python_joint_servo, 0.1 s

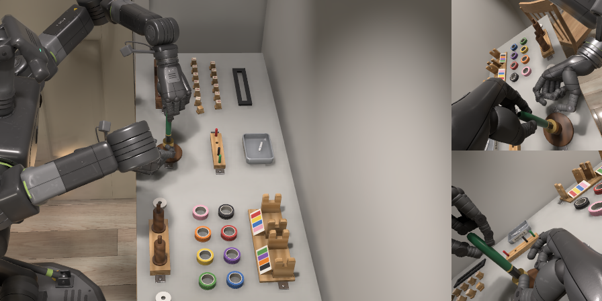R joints 121 -7 -127 128 -163 95 39, 428 122 67, 50 82 -26, 85 -52 0, 14, tips 17 26 106, 17 68 107, 6 43 74, -10 40 66, -21 39 60. L joints 120 56 -91 110 117 -66 -19, 443 151 144, 0 1 -100, -30 96 1, 1, tips 15 -36 124, 16 -60 125, 7 -44 67, -9 -40 59, -21 -39 54. Torso joints 187. Base. Camera 407 -1275 1343, 10 73 -68, 99 -8 6
right.servo_j([2.118, -0.126, -2.221, 2.231, -2.853, 1.650, 0.673])
right.gripper.move(0.014)
right.move_thumb(0.017, 0.026, 0.106)
right.move_index(0.017, 0.068, 0.107)
right.move_middle(0.006, 0.043, 0.074)
right.move_ring(-0.010, 0.040, 0.066)
right.move_little(-0.021, 0.039, 0.060)
left.servo_j([2.090, 0.977, -1.592, 1.921, 2.048, -1.155, -0.325])
left.gripper.move(0.001)
left.move_thumb(0.015, -0.036, 0.124)
left.move_index(0.016, -0.060, 0.125)
left.move_middle(0.007, -0.044, 0.067)
left.move_ring(-0.009, -0.040, 0.059)
left.move_little(-0.021, -0.039, 0.054)
torso.move(0.187)
base.move(0.000, 0.000, 0.000)

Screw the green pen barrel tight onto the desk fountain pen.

right.servo_j([2.119, -0.125, -2.221, 2.232, -2.853, 1.651, 0.673])
right.move_thumb(0.018, 0.026, 0.107)
left.servo_j([1.968, 0.874, -1.485, 1.728, 2.250, -1.379, -0.858])
left.gripper.move(0.000)
left.move_thumb(0.017, -0.053, 0.118)
left.move_index(0.019, -0.043, 0.119)
left.move_middle(0.007, -0.044, 0.064)
left.move_ring(-0.009, -0.040, 0.058)
left.move_little(-0.021, -0.040, 0.052)
